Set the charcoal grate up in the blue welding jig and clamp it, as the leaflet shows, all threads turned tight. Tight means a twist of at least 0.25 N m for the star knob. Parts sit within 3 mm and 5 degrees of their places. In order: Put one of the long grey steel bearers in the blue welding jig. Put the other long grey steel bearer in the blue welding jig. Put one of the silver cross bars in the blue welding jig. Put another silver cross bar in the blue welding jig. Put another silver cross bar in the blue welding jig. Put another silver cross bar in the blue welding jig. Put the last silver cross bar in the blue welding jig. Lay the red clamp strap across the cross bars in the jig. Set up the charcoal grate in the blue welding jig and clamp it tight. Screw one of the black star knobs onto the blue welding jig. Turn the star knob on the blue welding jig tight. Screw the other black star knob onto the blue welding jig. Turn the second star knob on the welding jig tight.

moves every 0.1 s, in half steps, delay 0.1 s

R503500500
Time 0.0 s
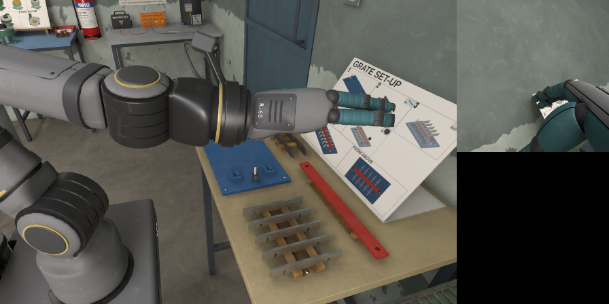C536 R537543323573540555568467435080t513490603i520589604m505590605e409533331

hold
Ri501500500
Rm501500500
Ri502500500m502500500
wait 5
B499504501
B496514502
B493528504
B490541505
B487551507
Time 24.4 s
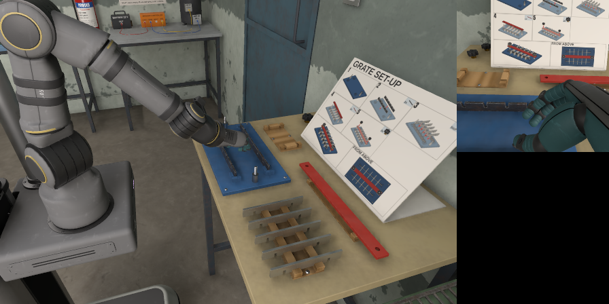C536 R510617417501578563599509487020t512522605i520556605m505555605e424530377

R534498415480536501500
R533498419484536499500
R528500431489530498500
R520500451491522498500
R513500468496514499500
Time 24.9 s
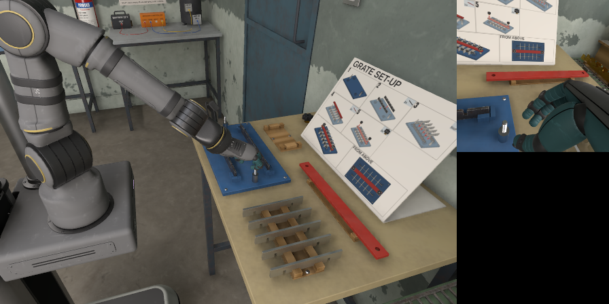C536 R518617398516586549592506460020t512522605i520556605m505555605e423530377

R507500477499510499500
R509500478499510499500
R509502478499510499500
R508502480499510499500
R508500480497510500500
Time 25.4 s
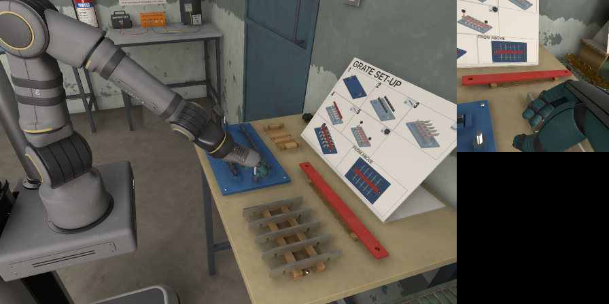C536 R521617391522586545588503452020t512522605i520556605m505555605e424530377

R508498480497508500500e503498503
R510498480497508500500e502502507
R510502474499512499500e498512517
R514498467499516499500e501502496
R518500460500520497500e509500484
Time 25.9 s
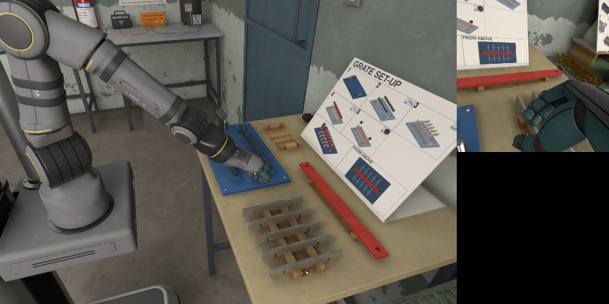C536 R522617386526586543584501446020t512522605i520556605m505555605e424530376

R522502455500522497500e517502532
R522502447501526496500e519504544
R529502424504534490500
R539498395505546483500
R548492370509554476500e546514566
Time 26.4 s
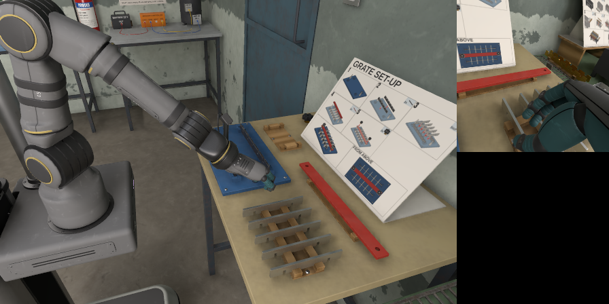C536 R525618381531585543579502438020t512522605i520556605m505555605e427530375

R554484360510560468500
R556476359513558465500
R551476376515552465500e560528565
R541490399514544472500e563532555
R533510416512538478500e570540551
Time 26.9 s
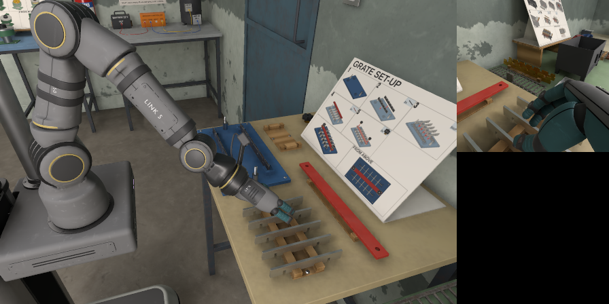C536 R535617356558574533552498415020t512522605i520556605m505555605e437533384

R532528418512536481500e580552546
R526546429509530484500e586564543
R519558450e577566537
R510556471501510496500e558556528
R504536487501504499500e533536517
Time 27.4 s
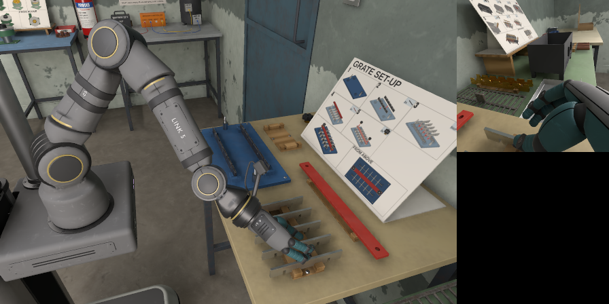C536 R542623340574563523530500405020t512522605i520556605m505555605e455545394

hold
R500502500
hold
hold
R509514502
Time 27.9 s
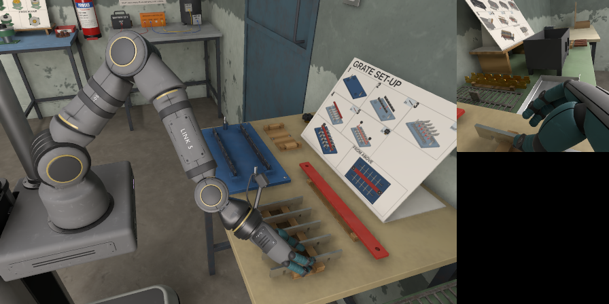C536 R542628338575562522528500404020t512522605i520556605m505555605e459549396

R516528504
R516536504
R509534502
R503522500
R500512500
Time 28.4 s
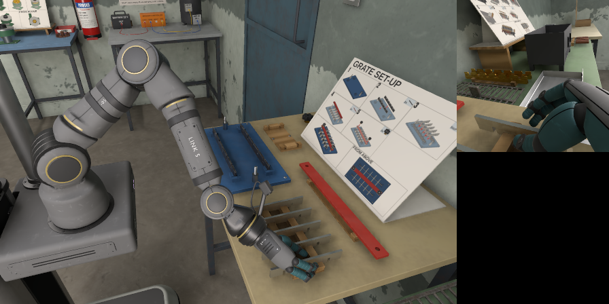C536 R544634339575562522528500404020t512522605i520556605m505555605e463554397

hold
hold
hold
Rt500504500i500497500m500497500
R501502499t500506500i500495500m500495500
Rt500506500
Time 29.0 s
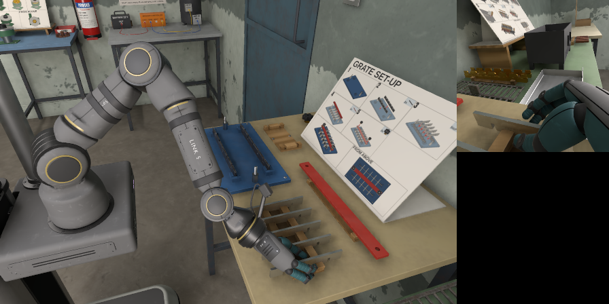C536 R544635339575562522528500404018t513524605i520555605m505554605e463555398

Rt500506500i500495500m500495500
Rt500506500i500495500m500495500
Rt500506500i500495500m500495500
Rt500506500i500494500m500495500
Rt500501500m500495500
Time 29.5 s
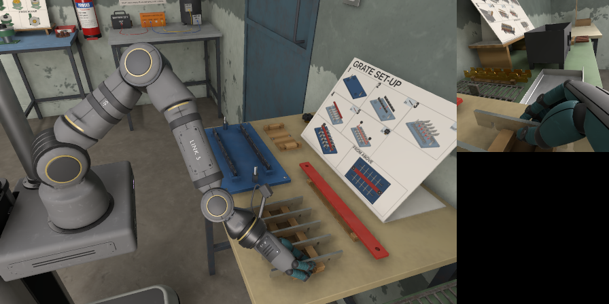C536 R544635339575562522528500404003t513532605i520548606m505547606e464555398

Rt500506498i500498499m500499499
Rt501511496i499497498m500497498
Rt502517493i499496497m500495496
R500496500i499494497
R500484500t502514495
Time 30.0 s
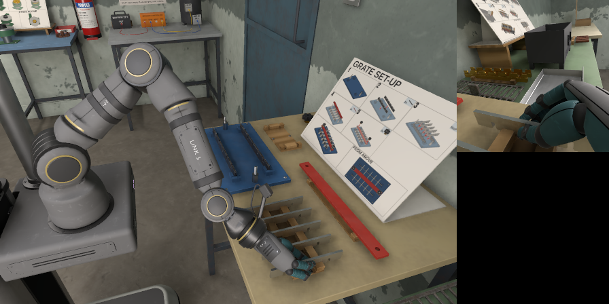C536 R545635339575562522528500404000t513533605i520547605m506546605e464555398

R499468499m499494497
R499448499i498494498
R500432500
R498420514e446450494
R491420530e435452509
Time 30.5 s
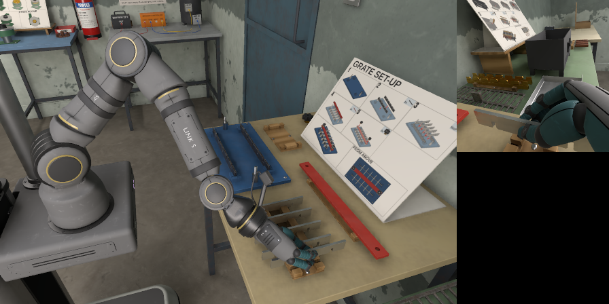C536 R544625339575562522528500404000t513534605i520547605m506546605e459549396

R480442566
R470468595
R466490618
R465498625500502500500
R463500626
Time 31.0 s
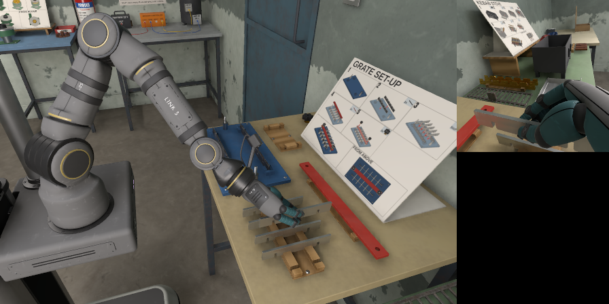C536 R539616357575562522528500404000t513534605i520547605m506546605e443543405

R463500626
R463500626
R463500626
R463498626501502501500
R463498626e406560547
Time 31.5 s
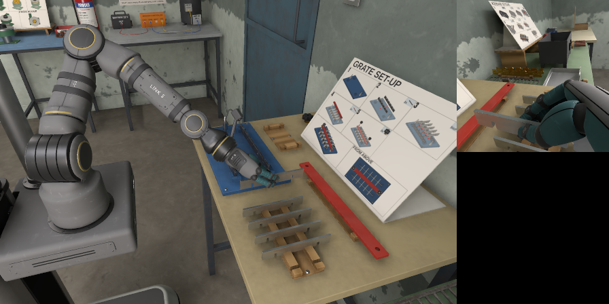C536 R530616386575562521527500404000t513534605i520547605m506546605e423552425

R463500626e411560535
R463500626e420558525
R463500623e430556517
R463500623e441552511
R463500623500502500500e454548509
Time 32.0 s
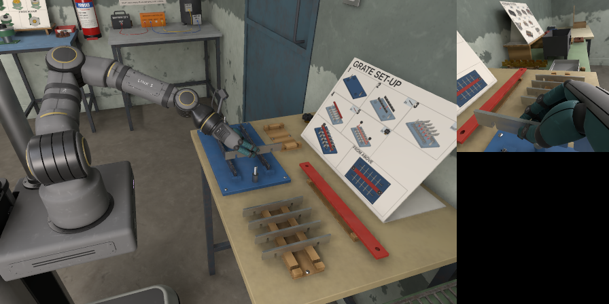C536 R521616415575563521526501403000t513534605i520547605m506546605e404566433

R463500623
R463500623
R463500623
R465500622503500500500
R466504621
